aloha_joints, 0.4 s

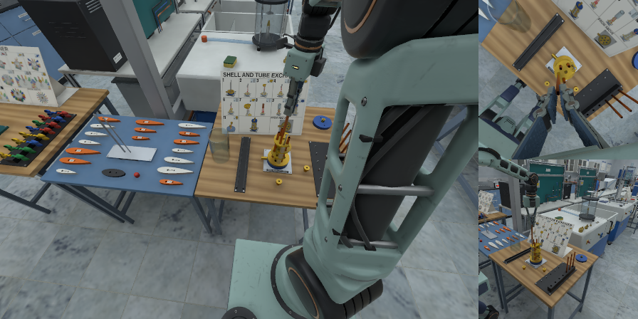R joints -31 15 -32 96 9 71 -63, 485 37 327, -1 0 -100, 87 -49 -1, 8. Torso joints 378. Base. Camera -7 144 705, 58 7 -81, 12 -99 0
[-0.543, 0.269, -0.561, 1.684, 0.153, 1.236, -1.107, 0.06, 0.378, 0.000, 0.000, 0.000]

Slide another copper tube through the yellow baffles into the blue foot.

[-0.524, 0.345, -0.542, 1.814, 0.207, 1.041, -1.151, 0.00, 0.378, 0.000, 0.000, 0.000]
